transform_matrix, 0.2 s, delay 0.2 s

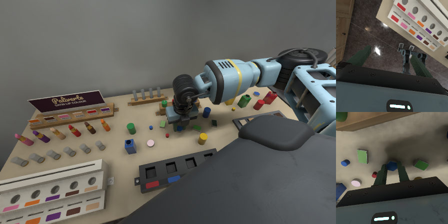R 424 -243 799, 0 1 -100, -31 -95 -1, 28. L 335 369 978, 0 0 -100, 0 -100 0, 110. Base. Head -32 50. Camera 194 -41 1262, 55 -34 -77, -53 -85 0
right matrix: 0.950 -0.313 0.004 0.424 -0.313 -0.950 0.011 -0.243 0.000 -0.012 -1.000 0.799; gripper: 0.028
left matrix: 1.000 0.001 0.000 0.335 0.001 -1.000 0.000 0.369 0.000 0.000 -1.000 0.978; gripper: 0.110
base: 0.000 0.000 0.000
head: -0.559 0.872

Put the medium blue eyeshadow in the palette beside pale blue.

right matrix: 0.955 -0.296 0.004 0.420 -0.296 -0.955 0.011 -0.250 0.000 -0.012 -1.000 0.820; gripper: 0.025
